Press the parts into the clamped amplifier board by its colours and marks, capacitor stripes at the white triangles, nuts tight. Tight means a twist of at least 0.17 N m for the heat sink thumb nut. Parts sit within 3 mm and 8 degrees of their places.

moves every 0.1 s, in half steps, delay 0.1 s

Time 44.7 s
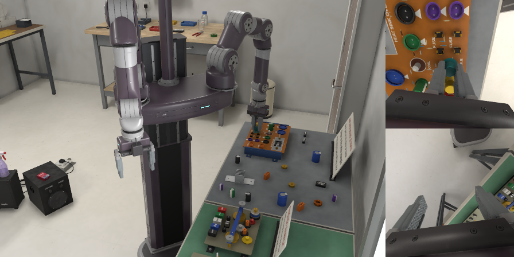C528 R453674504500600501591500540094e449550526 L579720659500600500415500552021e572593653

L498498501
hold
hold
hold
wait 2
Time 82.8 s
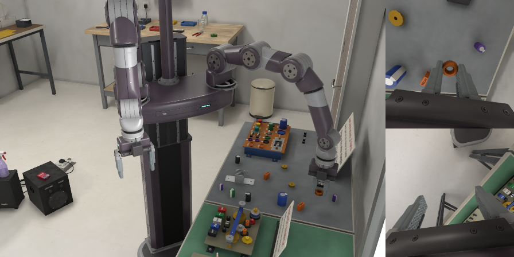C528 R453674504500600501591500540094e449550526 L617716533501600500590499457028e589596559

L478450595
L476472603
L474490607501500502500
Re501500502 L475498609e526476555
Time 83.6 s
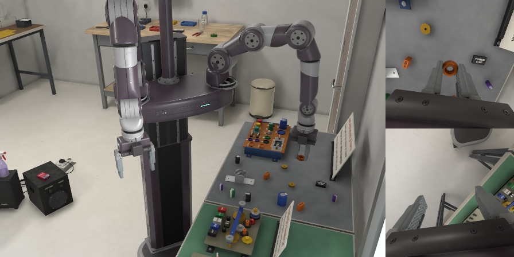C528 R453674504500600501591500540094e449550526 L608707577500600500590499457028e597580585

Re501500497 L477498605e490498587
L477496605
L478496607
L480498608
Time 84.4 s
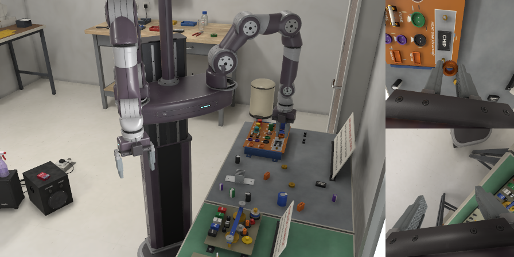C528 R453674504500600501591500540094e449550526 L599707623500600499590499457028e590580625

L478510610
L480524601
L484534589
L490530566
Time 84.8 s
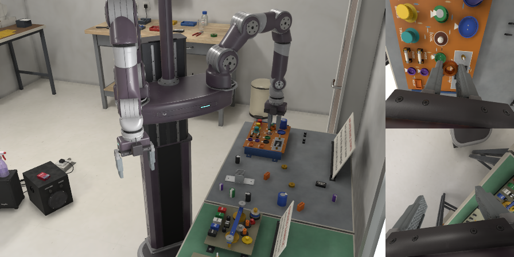C528 R453674504500600501591500540094e449550526 L594712645500600499590499457028e587585644

L494520539
L498510518503500501500
hold
L498498501
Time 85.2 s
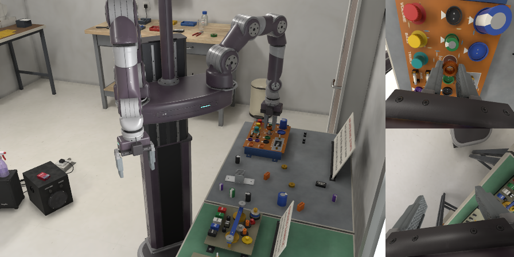C528 R453674504500600501591500540094e449550526 L594716653500600500590500457028e585589648

hold
hold
L499502498
L501508497
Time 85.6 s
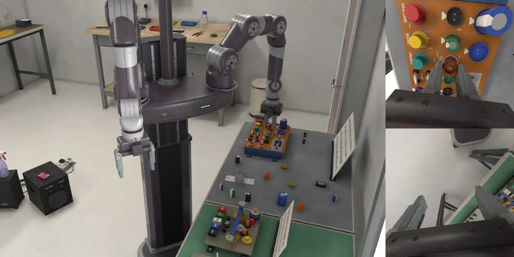C528 R453674504500600501591500540094e449550526 L593716653500600500590500457028e585589648

L501510497
L498508497
L497508499
L498508501
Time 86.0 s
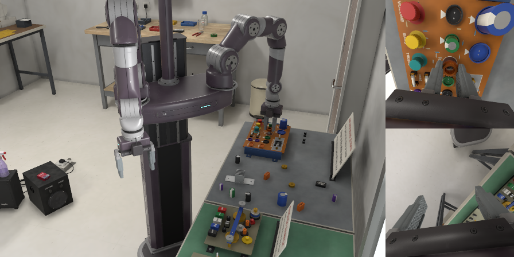C528 R453674504500600501591500540094e449550526 L594718653500600500590500457028e585591647

L497508499
L500510500
L500510500
L500508500
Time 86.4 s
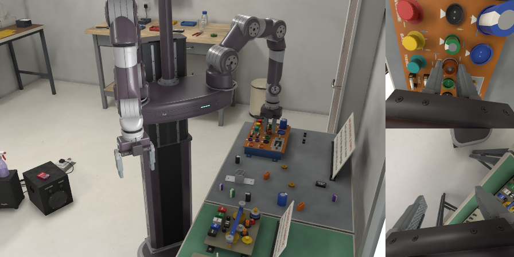C528 R453674504500600501591500540094e449550526 L593721652500600500590500457028e585594648

L500506500
L498504501
L498502501
hold
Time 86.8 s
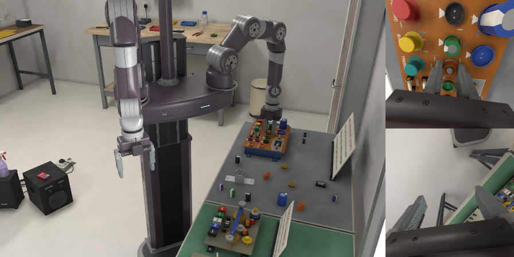C528 R453674504500600501591500540094e449550526 L593722652500600500590500457028e585595648

hold
L500502500500500500523
hold
L497500499
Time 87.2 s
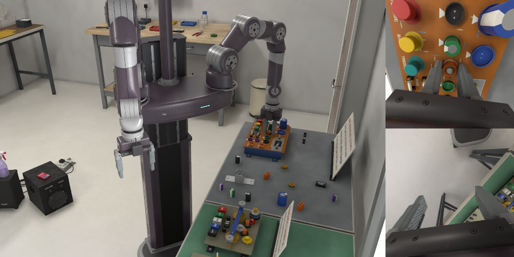C528 R453674504500600501591500540094e449550526 L594723653500600501590500457051e585596647

hold
L497494499
L496484498
L497470492503500501500
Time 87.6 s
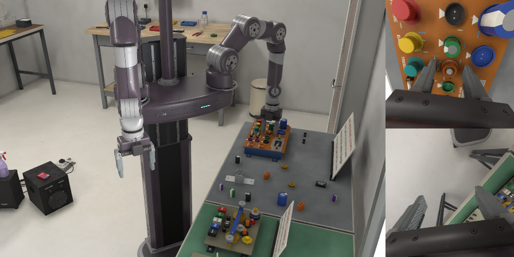C528 R453674504500600501591500540094e449550526 L593722653500600500590500457051e585594647

L498452478504500502500
L495442458
L492452432
L490468411500500500500
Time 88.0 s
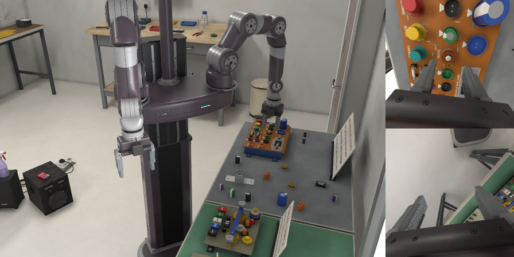C528 R453674504500600501591500540094e449550526 L593712646499600503590502457051e582584637

L492484398
L490496392
L489500391499500498500
L489500391
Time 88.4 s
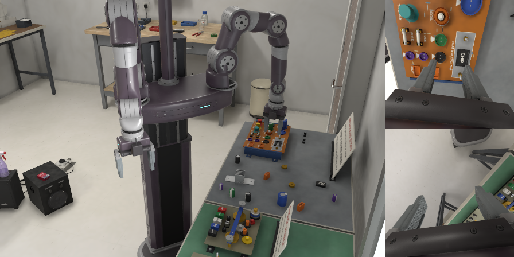C528 R453674504500600501591500540094e449550526 L591709624499600504590502457051e578582617

L489500391
L489502391497500499500
L489502391496500498500
L489500391
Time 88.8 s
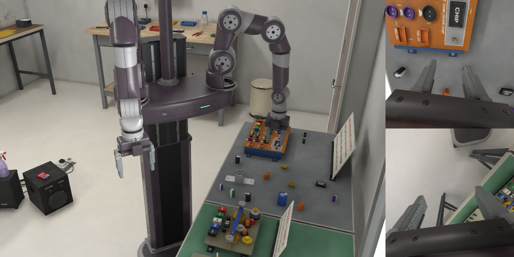C528 R453674504500600501591500540094e449550526 L589709600501600504590501457051e573583599

L489500391
L489502391497500499500
L489502391
L489500391494500499500
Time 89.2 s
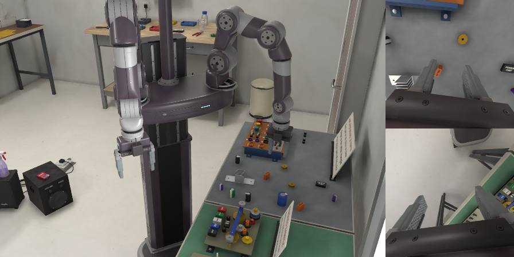C528 R453674504500600501591500540094e449550526 L587709576502600504590500457051e570584582

L490500392
L490500392
L491506389
L491516394497500502500
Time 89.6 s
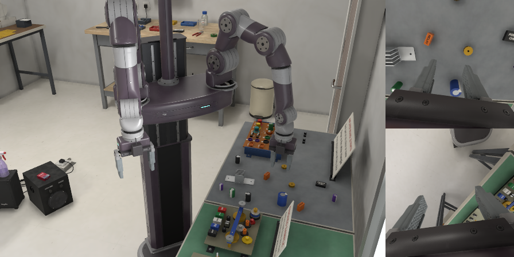C528 R453674504500600501591500540094e449550526 L585709552503600503590499457051e566587568

L491530406495500503500
L492536422
L496530446
L497520469497500502500
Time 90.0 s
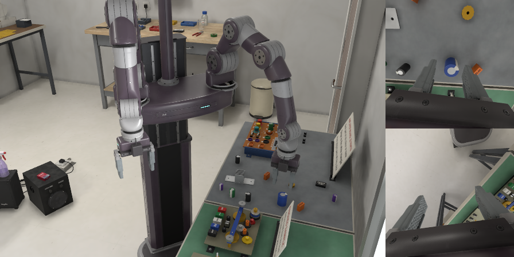C528 R453674504500600501591500540094e449550526 L583716533501600502590500457051e565596558

L497510488
hold
hold
hold
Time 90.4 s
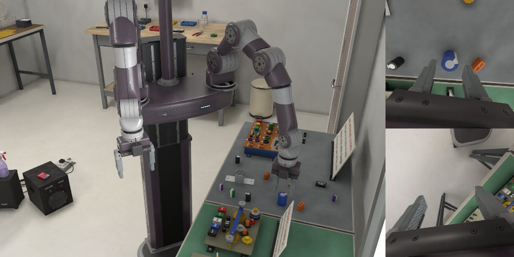C528 R453674504500600501591500540094e449550526 L583718530500600500591500458051e565598557

L501508502
L501518502
L501530502
L499540503
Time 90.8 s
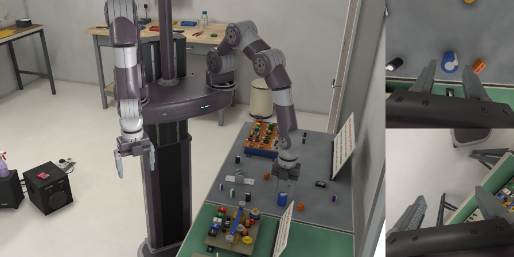C528 R453674504500600501591500540094e449550526 L583721530500600500591500458051e566602557

L499532503
L499518503
L498506501
L498500501
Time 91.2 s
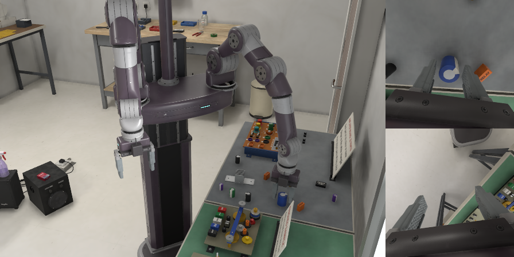C528 R453674504500600501591500540094e449550526 L583727531500600500591500458051e566606556

hold
hold
L499498503499500498460
L499498503499500498460
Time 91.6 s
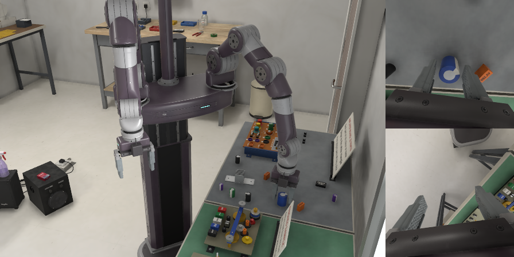C528 R453674504500600501591500540094e449550526 L583727531501600500591499458034e566606556

L498498501500500500466
hold
L500494500
L501484502
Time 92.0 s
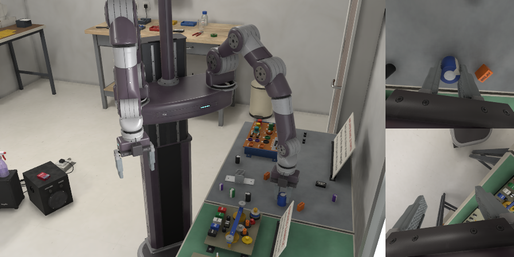C528 R453674504500600501591500540094e449550526 L583727531501600500591500458033e566606556

L499466503
L499448506
L500436514500492500500
L503430531500482500500e493440533
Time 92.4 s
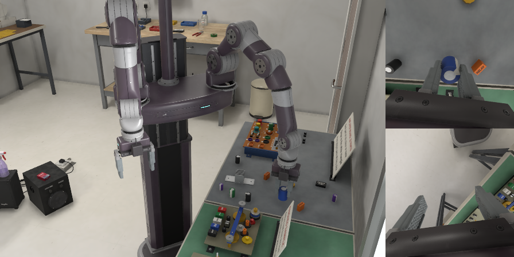C528 R453674504500600501591500540094e449550526 L583717532501600499592499460033e565596558

L509430551500472500500
L513436572501460502500
L514452588501450502500
L518470598501444502500
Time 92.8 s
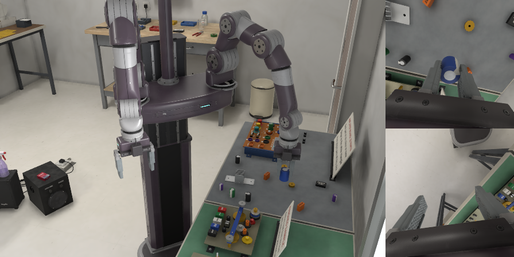C528 R453674504500600501591500540094e449550526 L586703546501600499599499487033e565583570

L519484600503444501500
L517494601503442501500
L517500601502442499500
L518500602502442499500
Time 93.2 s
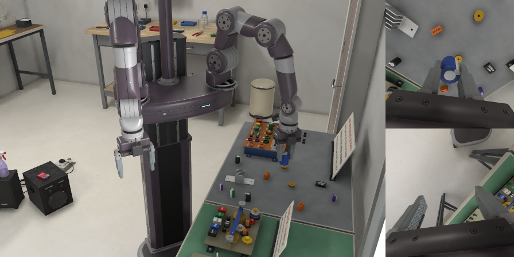C528 R453674504500600501591500540094e449550525 L591701567501600499595500530033e570579582

L517500603503442501500
L518498602503442501500
L517498603502442499500
L518500602502442499500
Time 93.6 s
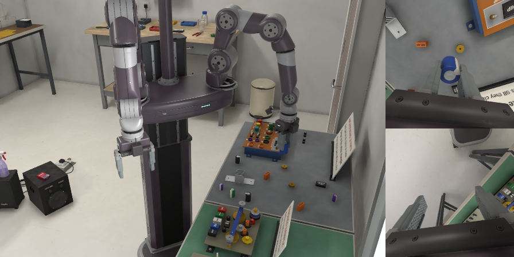C528 R453674504500600501591500540094e449550525 L596701589501600499574500568033e574577596

L517500601503442501500
L517498601503442501500
L518498602502442499500
L518500602502442499500
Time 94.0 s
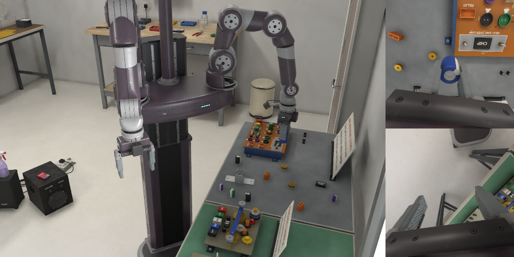C528 R453674504500600501591500540094e449550525 L600701610501600499538500593033e576578610

Re499500498 L517500603503442501500e499512560
L517498603503442501500
L516500602503442501500
L517504601503442501500
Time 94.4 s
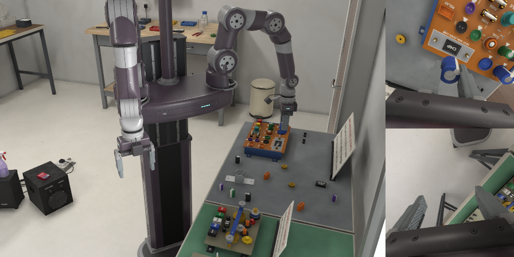C528 R453674504500600501591500540094e449550525 L604702632500600500495500600033e577580624

L517512596502444499500
L515526590502448499500
L512538573503458501500
L509544551503470501500
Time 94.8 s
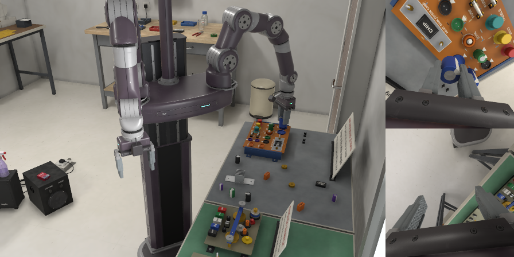C528 R453674504500600501591500540094e449550525 L608707651500600500459500591033e579588636

L505540530502482499500
L500528512
L499514503
hold
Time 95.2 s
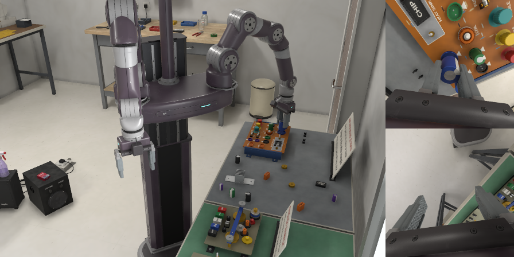C528 R453674504500600501591500540094e450550525 L609714655500600501452499588033e581594639

L497500499
hold
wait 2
L497504499
L499510498
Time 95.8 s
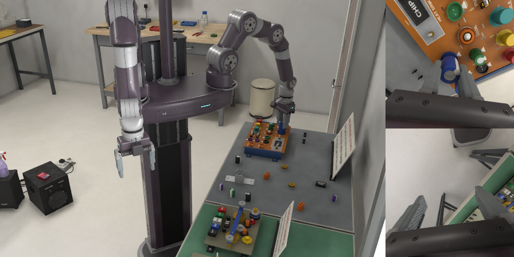C528 R453674504500600501591500540094e450550525 L609714655500600501452499588033e581595639

L499510498
L497510499
L498508501
L500508500
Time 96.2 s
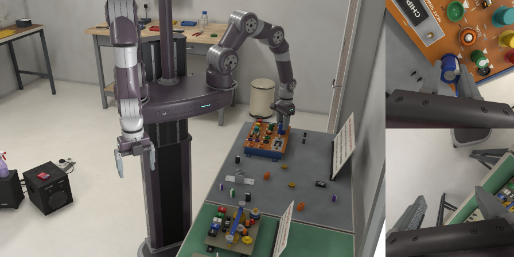C528 R453674504500600501591500540094e450550525 L609717655500600501452499588033e582597639

L500512500
L500516500
L498518501
L498522501
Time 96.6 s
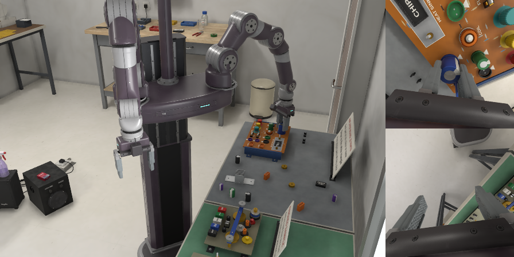C528 R453674504500600501591500540094e450550525 L609718655500600501452499588033e582598639

L498524501500500500500
hold
L500516500
L500506500
